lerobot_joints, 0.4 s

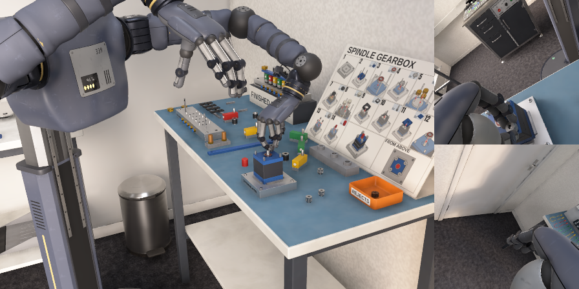R joints 100 43 -67 102 -108 97 -126, 560 -183 383, 0 0 -100, 100 0 0, 96, tips 15 -12 123, 21 106 124, 4 106 125, -13 107 122, -28 104 102. L joints 93 48 -109 83 133 -75 -98, 496 228 107, 0 0 -100, 51 86 0, 7, tips 15 -36 125, 24 -58 125, 7 -58 125, -10 -43 56, -22 -42 51. Torso joints 743. Base. Camera 939 -806 575, -47 80 -38, 87 49 -5
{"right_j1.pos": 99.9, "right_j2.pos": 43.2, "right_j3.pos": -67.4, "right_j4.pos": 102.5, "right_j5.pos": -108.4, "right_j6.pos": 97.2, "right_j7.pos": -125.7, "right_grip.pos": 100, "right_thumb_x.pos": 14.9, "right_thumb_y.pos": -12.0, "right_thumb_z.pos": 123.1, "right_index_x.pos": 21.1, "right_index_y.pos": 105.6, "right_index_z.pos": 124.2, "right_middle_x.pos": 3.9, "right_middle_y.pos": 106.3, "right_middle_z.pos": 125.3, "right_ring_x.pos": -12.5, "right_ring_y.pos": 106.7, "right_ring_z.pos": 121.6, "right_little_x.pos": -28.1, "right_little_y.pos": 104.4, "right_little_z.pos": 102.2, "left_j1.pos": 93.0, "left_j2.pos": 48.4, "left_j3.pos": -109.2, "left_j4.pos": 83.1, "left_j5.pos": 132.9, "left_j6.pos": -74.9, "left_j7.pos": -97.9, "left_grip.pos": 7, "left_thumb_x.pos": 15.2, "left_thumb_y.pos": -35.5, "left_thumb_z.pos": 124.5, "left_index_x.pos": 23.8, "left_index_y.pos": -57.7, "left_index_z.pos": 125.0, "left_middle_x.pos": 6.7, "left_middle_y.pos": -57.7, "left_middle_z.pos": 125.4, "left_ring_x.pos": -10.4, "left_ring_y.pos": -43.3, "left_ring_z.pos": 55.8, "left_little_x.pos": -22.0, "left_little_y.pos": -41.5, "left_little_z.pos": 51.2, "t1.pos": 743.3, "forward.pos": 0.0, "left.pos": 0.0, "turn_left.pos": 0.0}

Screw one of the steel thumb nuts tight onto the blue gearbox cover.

{"right_j1.pos": 99.7, "right_j2.pos": 43.4, "right_j3.pos": -67.4, "right_j4.pos": 102.9, "right_j5.pos": -108.4, "right_j6.pos": 97.1, "right_j7.pos": -125.5, "right_grip.pos": 100, "right_thumb_x.pos": 14.9, "right_thumb_y.pos": -12.0, "right_thumb_z.pos": 123.1, "right_index_x.pos": 21.1, "right_index_y.pos": 105.6, "right_index_z.pos": 124.3, "right_middle_x.pos": 3.9, "right_middle_y.pos": 106.3, "right_middle_z.pos": 125.3, "right_ring_x.pos": -12.6, "right_ring_y.pos": 106.7, "right_ring_z.pos": 121.6, "right_little_x.pos": -28.2, "right_little_y.pos": 104.3, "right_little_z.pos": 102.2, "left_j1.pos": 92.3, "left_j2.pos": 34.1, "left_j3.pos": -109.6, "left_j4.pos": 73.4, "left_j5.pos": 123.7, "left_j6.pos": -99.6, "left_j7.pos": -135.3, "left_grip.pos": 0, "left_thumb_x.pos": 14.6, "left_thumb_y.pos": -46.5, "left_thumb_z.pos": 121.2, "left_index_x.pos": 23.0, "left_index_y.pos": -54.1, "left_index_z.pos": 123.8, "left_middle_x.pos": 6.4, "left_middle_y.pos": -52.7, "left_middle_z.pos": 123.2, "left_ring_x.pos": -10.6, "left_ring_y.pos": -43.6, "left_ring_z.pos": 55.5, "left_little_x.pos": -21.4, "left_little_y.pos": -41.3, "left_little_z.pos": 51.3, "t1.pos": 745.5, "forward.pos": 0.0, "left.pos": -0.2, "turn_left.pos": 0.0}
